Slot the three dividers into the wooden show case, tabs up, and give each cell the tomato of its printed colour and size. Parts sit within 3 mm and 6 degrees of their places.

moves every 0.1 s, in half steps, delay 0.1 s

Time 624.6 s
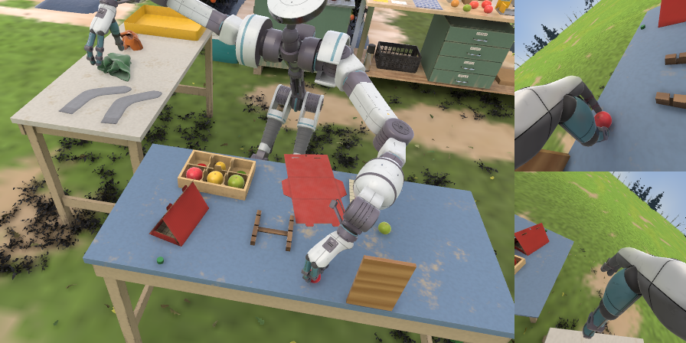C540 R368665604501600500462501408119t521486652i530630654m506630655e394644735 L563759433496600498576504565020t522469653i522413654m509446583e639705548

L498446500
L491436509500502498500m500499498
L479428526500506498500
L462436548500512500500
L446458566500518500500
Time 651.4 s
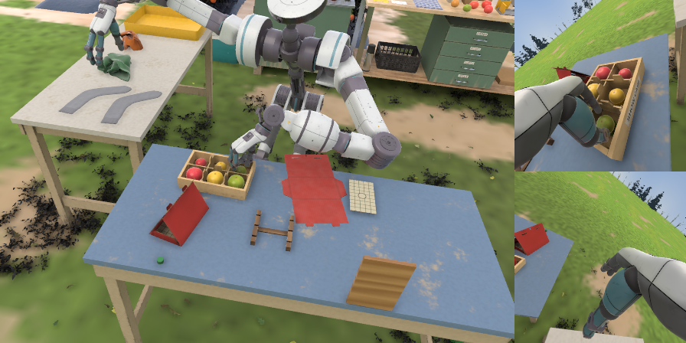C540 R368665604501600500462501408119t521486652i530630654m506630655e394644735 L499754555496600497583505555023t522472653i523411655m509447592e634724552

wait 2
L500480500
L498456500
L498432500
L502420502502504498500
L509414509502514498500e498446484
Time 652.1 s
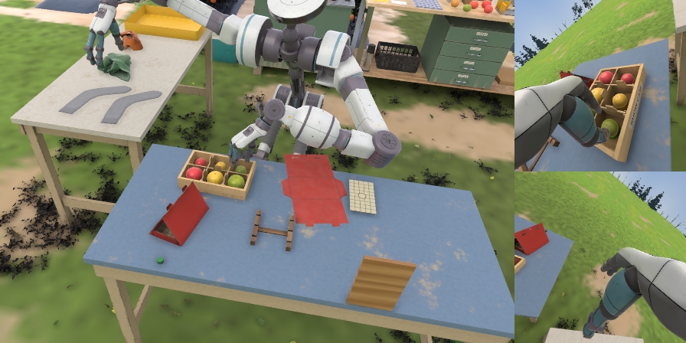C540 R368665604501600500462501408119t521486652i530630654m506630655e394644735 L498745555496600497583505555023t522472653i523411655m509446593e633720550

L518416518500524498500
L532428534500530498500
L545444548502534496500
L554460557502536496500
L557474561502534496500
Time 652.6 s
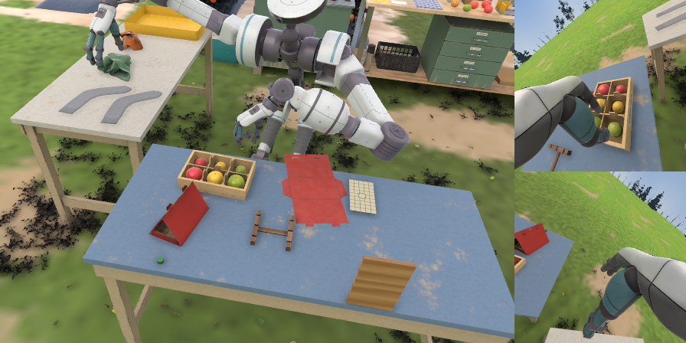C540 R368665604501600500462501408119t521486652i530630654m506630655e394644735 L505725562498600498593503535023t522472653i523411655m509446593e637708548

L557482563504532497500
L555484563504530497500e546484516
L546488552502522498500e539484515
L534490538502512498500e531488510
L518496520502506498500e513494506
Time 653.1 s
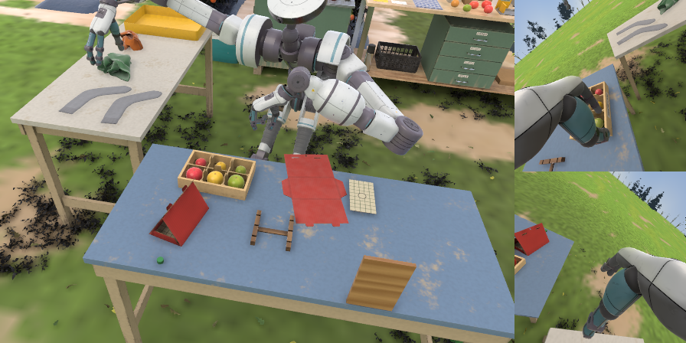C540 R368665604501600500462501408119t521486652i530630654m506630655e394644735 L519719578499600499600501509023t522472653i523411655m509446593e649704552

L505500507
hold
hold
hold
hold
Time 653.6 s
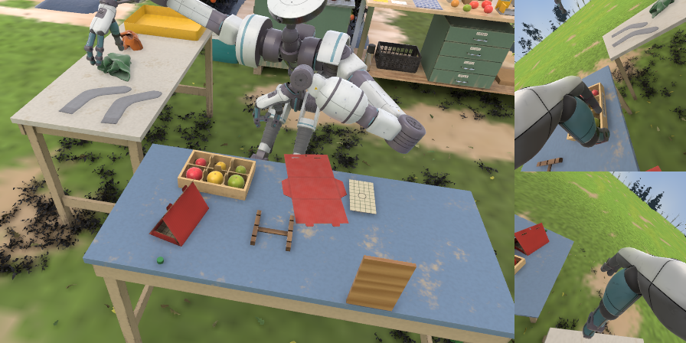C540 R368665604501600500462501408119t521486652i530630654m506630655e394644735 L522719581500600500600500506023t522472653i523411655m509446593e651703553

hold
hold
hold
hold
hold
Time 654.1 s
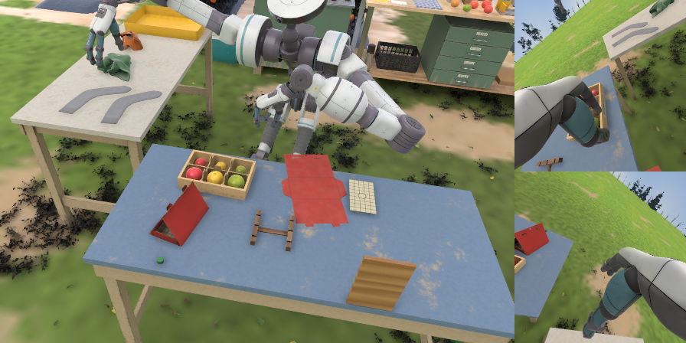C540 R368665604501600500462501408119t521486652i530630654m506630655e394644735 L522719581500600500600500506023t522472653i523411655m509446593e651703553

hold
hold
hold
hold
hold
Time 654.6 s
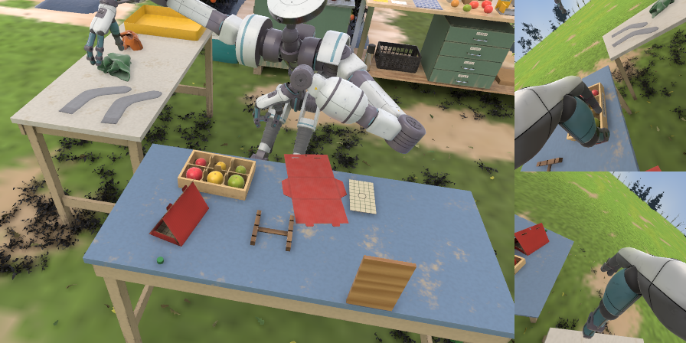C540 R368665604501600500462501408119t521486652i530630654m506630655e394644735 L522719581500600500600500506023t522472653i523411655m509446593e651703553

done
